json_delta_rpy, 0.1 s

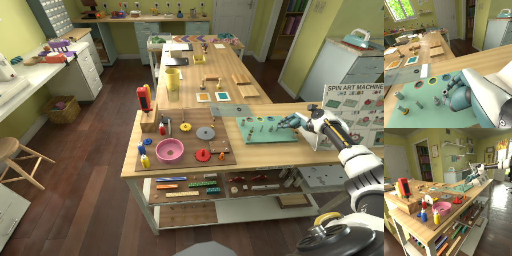R 468 -683 65, 53 46 -71, 67 -75 1, 4, tips 14 34 124, 16 60 125, 6 45 66, -10 42 60, -22 40 54. Base. Head -23 42. Camera 74 -40 617, 67 -28 -69, -39 -92 0

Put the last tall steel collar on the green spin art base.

{"arm": {"position": {"x": -0.2, "y": 0.1, "z": -1.0}, "grip": 0.00}}
